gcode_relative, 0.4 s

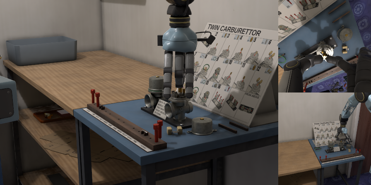R 747 39 916, 0 0 -100, -71 -70 0, 7, tips 0 -17 158, 30 113 167, 0 14 161, -30 107 170. Base. Camera -172 -953 1232, 59 77 -24, 79 -62 -3

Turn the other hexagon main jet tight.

G91 G1 X0.7 Y-0.4 Z0.2 A0.0 B-0.1 C41.8 S12.3
M100 (thumb) 0.0 -1.5 0.0
M100 (index) 0.0 5.2 -4.0
M100 (middle) 0.0 1.0 -1.0
M100 (ring) 0.0 13.6 -9.1
